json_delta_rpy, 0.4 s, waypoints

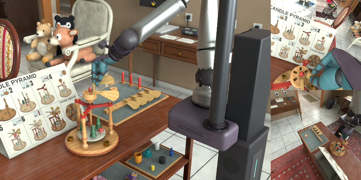R 464 252 275, 6 30 -95, 100 -7 4, 0, tips 15 37 125, 16 54 126, 7 45 64, -10 42 58, -22 41 52. Base. Camera -508 1060 790, 62 -67 -40, -73 -68 1

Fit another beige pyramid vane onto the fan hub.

{"arm": {"position": {"x": 0.2, "y": 0.2, "z": -4.4}, "rotation": {"roll": 0.8, "pitch": -0.2, "yaw": -1.5}, "thumb": {"thumb_x": 1.0, "thumb_y": 7.7, "thumb_z": -2.3}, "index": {"index_x": 2.0, "index_y": -9.0, "index_z": -2.7}, "middle": {"middle_x": 0.0, "middle_y": 0.0, "middle_z": -0.1}, "ring": {"ring_x": -0.1, "ring_y": -0.6, "ring_z": 0.1}, "little": {"little_x": 0.6, "little_y": -0.8, "little_z": 0.8}}, "base": {"forward": -0.1, "left": -0.2, "turn_left": 0.0}}
